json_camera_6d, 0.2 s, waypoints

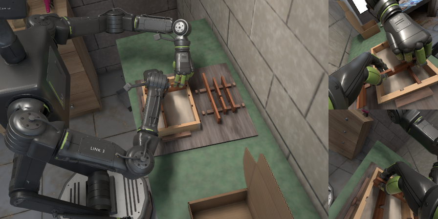R -58 -86 1278, 1 48 87, -18 -86 48, 2, tips 15 37 124, 25 54 125, 5 54 125, -10 43 56, -22 42 51. L 53 -109 1277, -12 71 70, -19 -70 68, 2, tips 15 -37 124, 25 -54 125, 6 -54 124, -11 -43 56, -22 -42 51. Base. Camera 1021, -10 -62 -78
{"right": {"position": [-0.058, -0.086, 1.278], "rotation": [-0.983, 0.164, -0.082, -0.183, -0.859, 0.477], "gripper": 0.002, "thumb": [0.015, 0.037, 0.124], "index": [0.025, 0.054, 0.125], "middle": [0.005, 0.054, 0.125], "ring": [-0.010, 0.043, 0.056], "little": [-0.022, 0.042, 0.051]}, "left": {"position": [0.053, -0.109, 1.277], "rotation": [-0.975, 0.051, -0.216, -0.189, -0.704, 0.685], "gripper": 0.002, "thumb": [0.015, -0.037, 0.124], "index": [0.025, -0.054, 0.125], "middle": [0.006, -0.054, 0.124], "ring": [-0.011, -0.043, 0.056], "little": [-0.022, -0.042, 0.051]}, "base": [0.000, 0.000, 0.000]}

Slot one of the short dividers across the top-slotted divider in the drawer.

{"right": {"position": [-0.058, -0.081, 1.284], "rotation": [-0.981, 0.169, -0.092, -0.192, -0.867, 0.461], "gripper": 0.000, "thumb": [0.017, 0.061, 0.114], "index": [0.021, 0.040, 0.119], "middle": [0.006, 0.041, 0.118], "ring": [-0.011, 0.043, 0.056], "little": [-0.021, 0.041, 0.051]}, "left": {"position": [0.054, -0.105, 1.283], "rotation": [-0.974, 0.052, -0.221, -0.191, -0.713, 0.674], "gripper": 0.000, "thumb": [0.018, -0.062, 0.113], "index": [0.021, -0.041, 0.120], "middle": [0.005, -0.042, 0.118], "ring": [-0.011, -0.043, 0.056], "little": [-0.021, -0.041, 0.051]}, "base": [0.000, 0.000, 0.000]}
